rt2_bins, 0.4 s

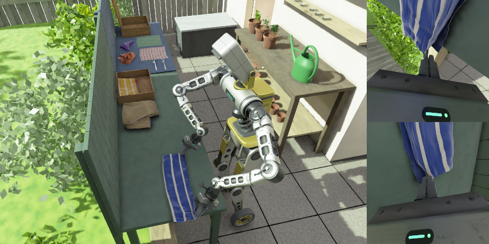R 400 -26 836, 63 -7 -78, 77 -8 63, 1. L 459 420 838, 63 24 -74, -77 8 -63, 2. Base. Camera 710 1070 2112, -21 -72 -66, -95 31 -3

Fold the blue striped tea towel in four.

0 128 126 126 128 128 128 255 127 126 125 128 128 128 255 128 128 128
